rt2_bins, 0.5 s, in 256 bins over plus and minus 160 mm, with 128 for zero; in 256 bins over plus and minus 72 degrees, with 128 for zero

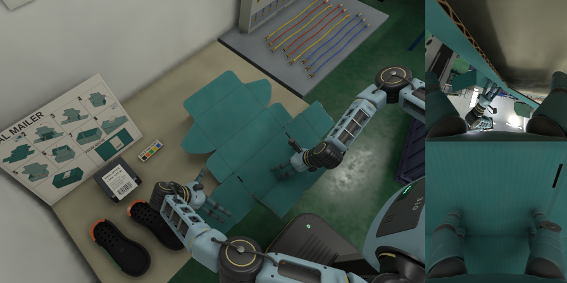R 410 -52 810, 41 0 -91, 0 -100 0, 112, tips 18 -66 131, 19 66 131, -19 66 131, -19 -66 131. L 510 251 850, -32 -65 -69, 95 -27 -17, 112, tips 19 91 116, 19 -94 113, -19 -94 113, -19 94 113. Base. Camera 325 432 1722, 35 -33 -88, -70 -72 -1

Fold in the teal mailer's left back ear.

0 128 128 128 128 128 128 23 128 129 128 128 128 128 128 128 128 128 128 128 112 111 159 128 128 128 0 128 128 128 128 128 128 128 128 128 128 128 128 128 128 128
